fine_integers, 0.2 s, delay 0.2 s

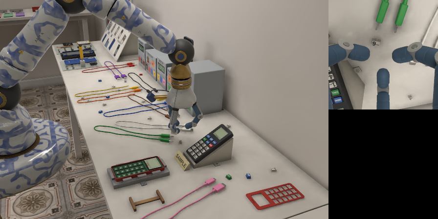R 560 -125 47, 4 3 -100, 73 68 5, 31, tips 0 -27 133, 18 11 133, -18 10 133. Base. Camera 188 -949 567, 32 83 -45, 93 -36 0
56047,-12472,4723,12457,28606,694,3053,0,-2744,13264,1846,1074,13268,-1828,1033,13277,0,0,0

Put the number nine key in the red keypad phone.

55467,-13306,3687,15052,27535,37,2046,0,-1948,13286,1485,858,13290,-1472,822,13297,0,0,0
